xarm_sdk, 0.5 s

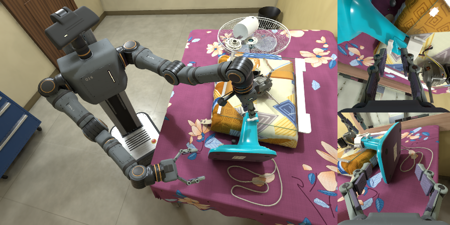R 724 169 145, 31 94 -18, 90 -35 -27, 90. L 678 453 205, 21 25 -95, -95 27 -14, 30. Camera 911 27 828, -55 21 -81, 52 85 -13
right.set_servo_cartesian([724.3, 168.9, 145.1, -122.8, -71.1, 13.1])
right.set_gripper_position(723)
left.set_servo_cartesian([678.2, 453.3, 205.0, -171.4, 17.1, -103.4])
left.set_gripper_position(244)

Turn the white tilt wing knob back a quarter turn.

left.set_servo_cartesian([688.2, 449.9, 200.9, -176.3, 21.5, -114.0])
